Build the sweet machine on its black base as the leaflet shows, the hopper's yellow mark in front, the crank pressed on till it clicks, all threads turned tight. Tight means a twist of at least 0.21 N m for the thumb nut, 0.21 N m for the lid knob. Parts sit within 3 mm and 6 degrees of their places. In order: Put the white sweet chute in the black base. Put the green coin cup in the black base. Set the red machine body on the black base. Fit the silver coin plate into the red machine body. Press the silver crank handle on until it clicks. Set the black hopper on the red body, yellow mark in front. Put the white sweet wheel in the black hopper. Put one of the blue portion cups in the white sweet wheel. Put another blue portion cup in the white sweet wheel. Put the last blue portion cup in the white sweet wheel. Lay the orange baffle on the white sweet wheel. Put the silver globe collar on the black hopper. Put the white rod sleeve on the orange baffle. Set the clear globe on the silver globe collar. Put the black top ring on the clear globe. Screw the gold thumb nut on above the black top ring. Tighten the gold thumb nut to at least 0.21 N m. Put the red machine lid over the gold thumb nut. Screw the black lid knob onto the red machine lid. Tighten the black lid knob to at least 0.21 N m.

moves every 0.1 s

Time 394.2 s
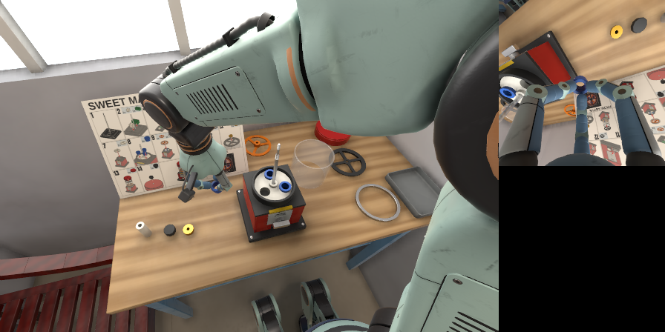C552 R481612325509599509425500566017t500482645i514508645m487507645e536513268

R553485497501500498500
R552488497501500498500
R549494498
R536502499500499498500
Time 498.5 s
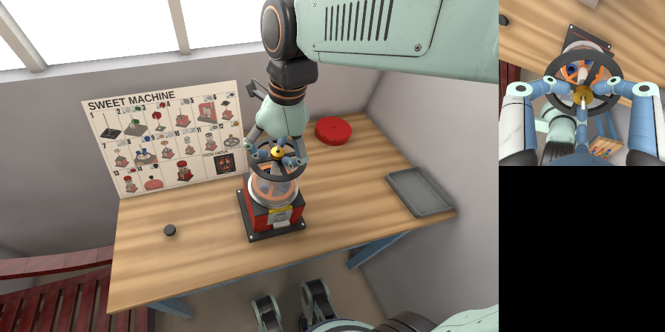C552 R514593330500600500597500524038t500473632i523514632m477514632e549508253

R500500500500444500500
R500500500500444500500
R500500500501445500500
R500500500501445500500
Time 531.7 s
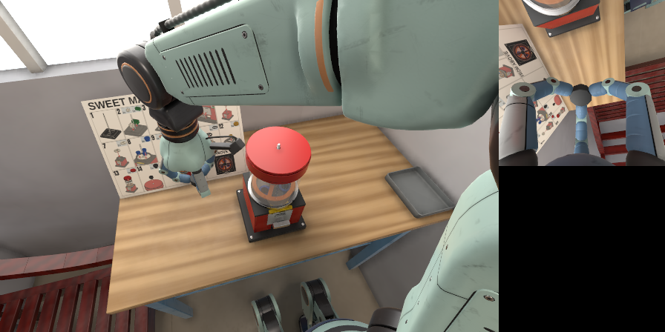C552 R473600319500600501450501413026t500477632i518510632m482509632e538512266

R533465509500481499500
R534466510500482499500
R536468511500482499500
R538471511500481499500
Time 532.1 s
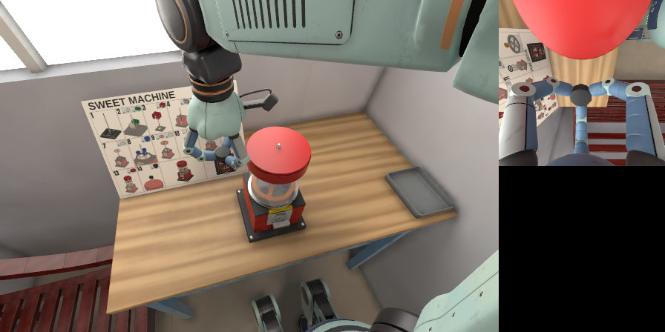C552 R486586323500600501473501404026t500477632i518510632m482509632e547509259

R541475511500481499500
R543481511500481499500
R541491510500482499500t500505497i492495495m509497495
R537500508500485499500
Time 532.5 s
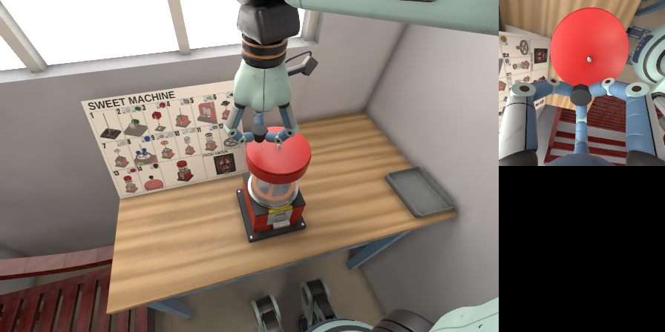C552 R506577328500600500504500400026t500477632i518510632m482509632e550508253

R527506506500489499500
R516508503500492499500
R507505501
R502502500
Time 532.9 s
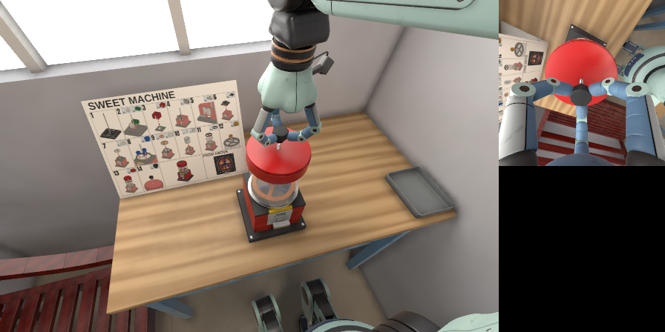C552 R514579330501600500516500401026t500477632i518509632m483510632e550508250

hold
hold
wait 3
R500501500
R500503500
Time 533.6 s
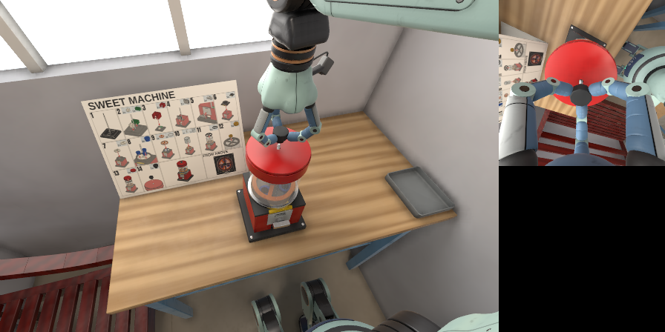C552 R514579330501600500516500401026t500477632i518509632m483510632e550508250

R500505500
R500506500
R500506500
R500506500500500501500
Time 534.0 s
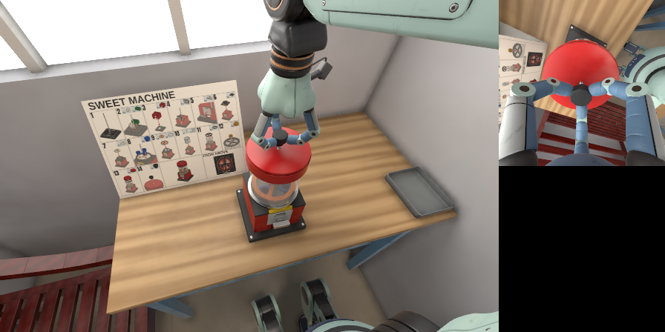C552 R514582330501600500516500401026t500477632i518509632m483510632e550508251

R500506500
R500505500
R500505500
R500504500
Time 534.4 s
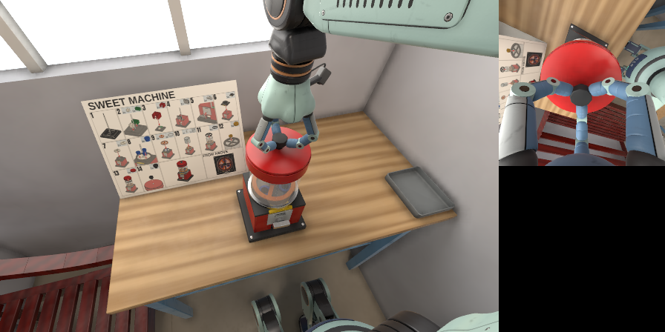C552 R514584330500600500516500401026t500477631i518509632m483510632e550508251

R500500500
hold
hold
Rm508496496
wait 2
R500500500500523500500t500506497i490495494
R500500500500546500500m509495495
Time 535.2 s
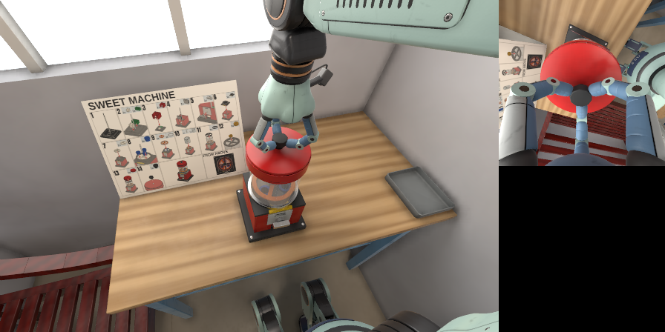C552 R514584330500600500511500401026t500477631i518509632m483510632e550508251

R500500500500554500500
R500500500500555500500
R500500500500556500500
R501500500500555500500
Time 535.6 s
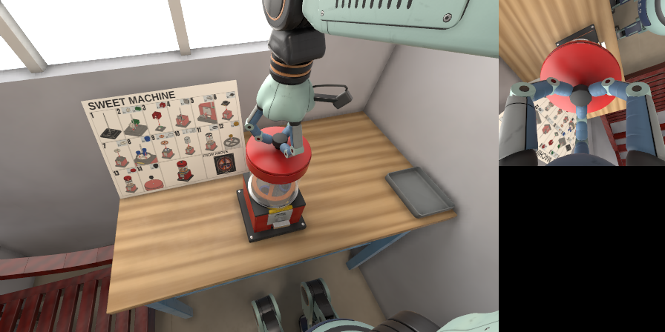C552 R514584330500600501429501430026t500477631i518509632m483510632e550508251

R501500500500556500500
R501500499500555501500
R501500499500555501500
R501500499500555500500
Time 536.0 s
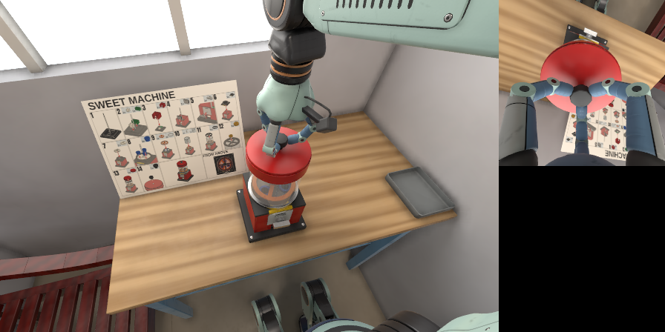C552 R514584330500600501400500505026t500478631i518510632m482510632e550508250

R501500499500555500500
R501499498500555501500
R501499498500556501500
R500500498499555500500
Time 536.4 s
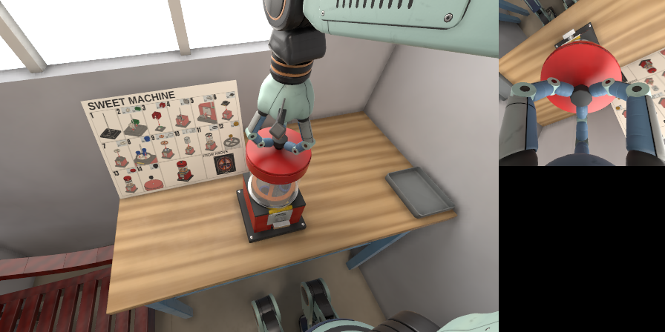C552 R514584330500600501428499570026t500478631i518510632m482510632e550508250

R500500498499555500500
R500499498500555501500
R500499498500556501500
R500499498500556500500
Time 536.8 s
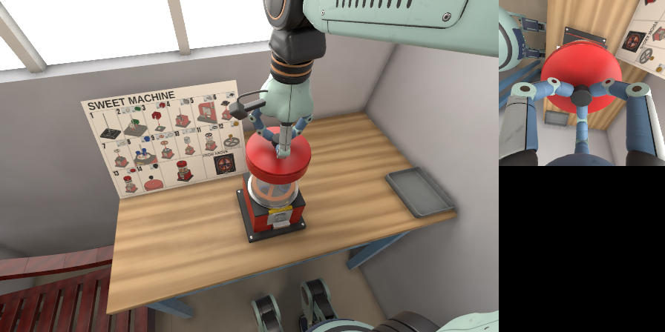C552 R514584330500600500513500599026t500478631i518510632m483510632e550508251

R499499498500556500500
R499499498500555500500
R499499498500555501500
R499499498500555501500
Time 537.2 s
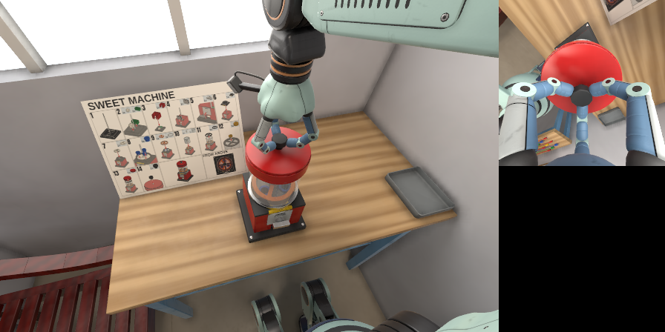C552 R514584330500600500582499557026t500478631i518510632m483511632e550508251

R499499498500555500500
R499499499500555500500
R499499499500556500500
R499499499500556501500t500504498i491496496m507495496
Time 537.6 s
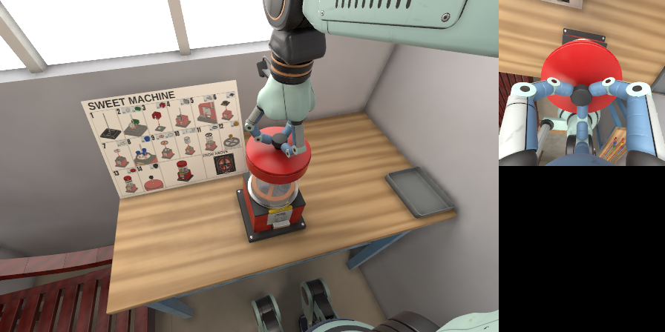C552 R514584330501600500599499489026t500478632i518509632m483511632e550508251

R499499499500555501500t500502499i497499499m502498499
R499499499501548500500t500499500i501501500m499501500
R499500500500509500500t500497500i502502500m497502500
R499500500500468500500t500495500i503502500m496502500
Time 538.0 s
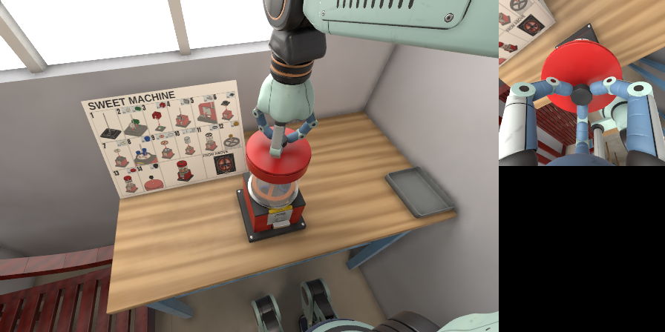C552 R514584330500600500573500431029t500476632i520511633m482512632e550508251

R500500500500448500500
R500500500500444499500t500498500m498501500
R500500500500444499500i502501500m498501500
R500500500500444500500m498501500
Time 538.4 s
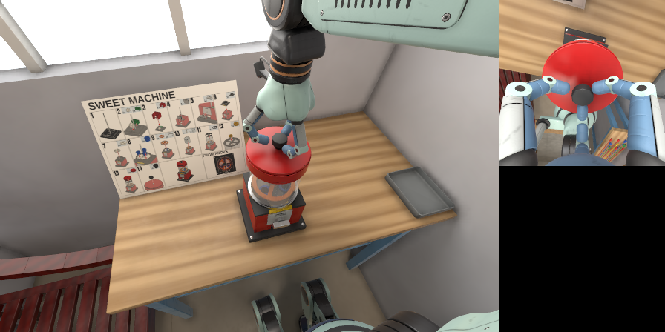C552 R514584330501600500600499504036t500473632i523512633m479513632e550508251

R500500500500445500500
R500500500500445500500t500500501i500501500
R500500500500444500500m499500500
R500500500500444500500
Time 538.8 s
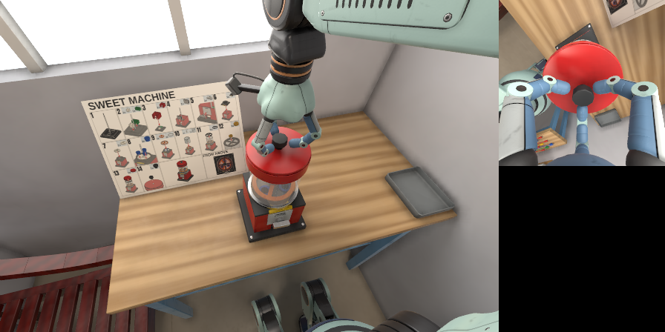C552 R514584330500600501564499577038t500473633i523513633m477514633e550508251

R500500500500444500500
R500500500500444500500
R500500500500444499500
R500500500500445499500
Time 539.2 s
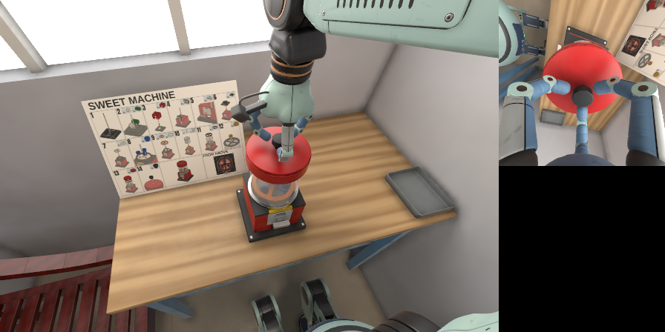C552 R514584330500600501485499599038t500473633i523513633m477514633e550508251

R500500500500445500500
R500500500500444500500
R500500500500445500500
R500500500500445499500
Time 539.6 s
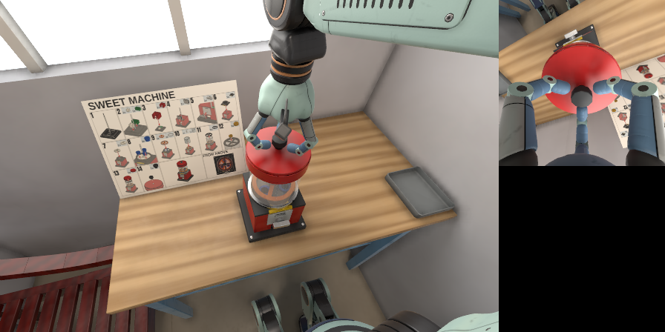C552 R514584330500600501417500556038t500473633i523513633m477514633e550508251

R500500500500445499500
R500500500500444500500
R500500500500444500500
R500500500500445499500
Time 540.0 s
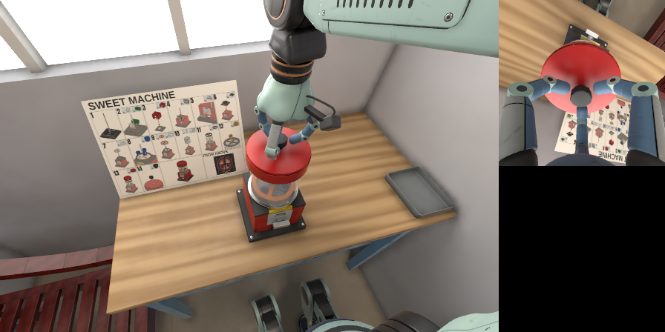C552 R514584330500600500403500476038t500473633i523513633m477514633e550508251

R500500500500445499500
R500500500500444500500
R500500500500444500500
R500500500500444500500t500506500i495497500m504497500
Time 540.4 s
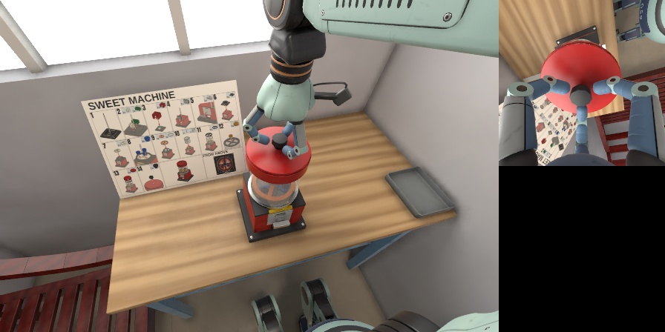C552 R514584330500600500452500412038t500473633i523513633m477514633e550508251

R500500500500444500500
R500500500500448500500m504497500
R500500500500467500500t500498500i495497500m504498500
Ri499500499m504498500
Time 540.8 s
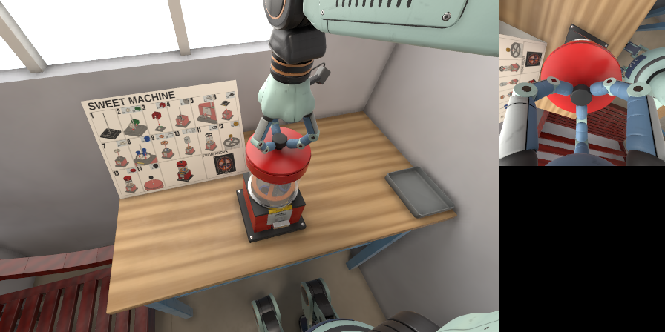C552 R514584330500600500517500401029t500477633i519511633m481511633e550508251

Rt500500499i499499499m501500500
Rt500504498i495497496m504498497
R500500500500504500500t500507496i491494494m508496494
R500500500500523500500t500507497i490494494
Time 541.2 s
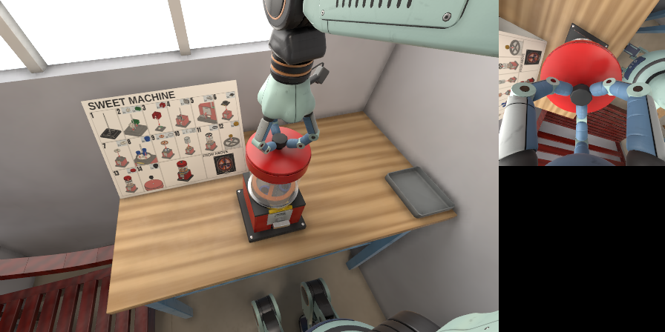C552 R514584330500600500520500402027t500477632i519511633m482510632e550508251

R500500500500544500500t500507496i489494493m509495494
R500499500500553500500i488494493m509494494
R500499500500556500500t500508496i487493492m511493493
R500499500500556500500t500509495i486493491m512493492
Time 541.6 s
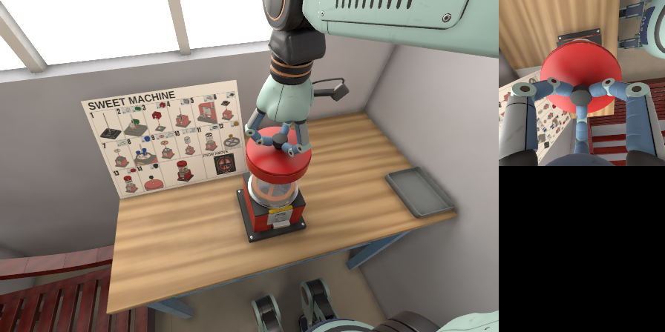C552 R514584330500600500458500409025t500478632i517510632m483510632e550508251

R500499500500555500500t500510495i486492491m513492492
R501499500500556500500m513492491
R501499499500556500500
R501499499500556501500
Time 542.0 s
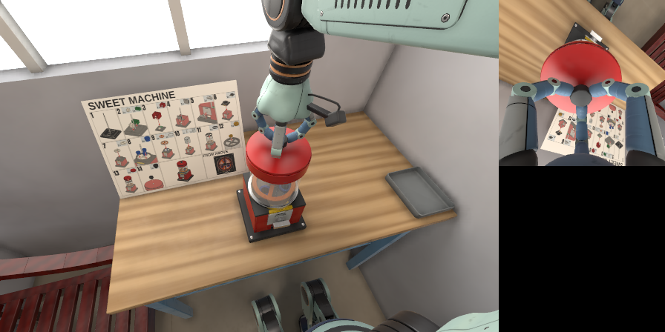C552 R514584330501600500404501471025t500478632i517510632m483510632e550508251

R501499499500556501500
R501499499500556500500
R501499499500556500500
R501499498500556501500
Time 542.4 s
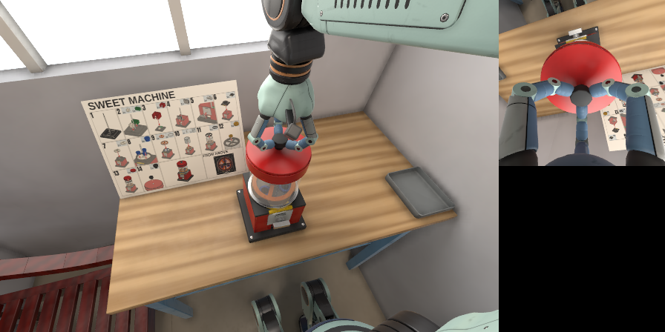C552 R514584330501600500420500559025t500478632i517511632m483510632e550508251

R500499498500556501500
R500499498500556500500
R500499498500556500500
R500499498500556500500
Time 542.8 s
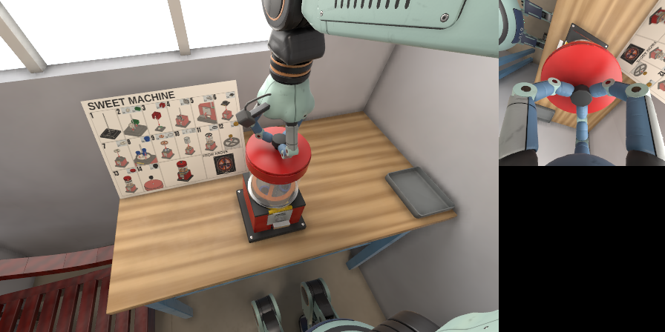C552 R514584330501600500490500599025t500479632i517511632m483510632e550508251

R500499498500556501500
R500499498500556501500
R499499498500556500500
R499499498500556500500
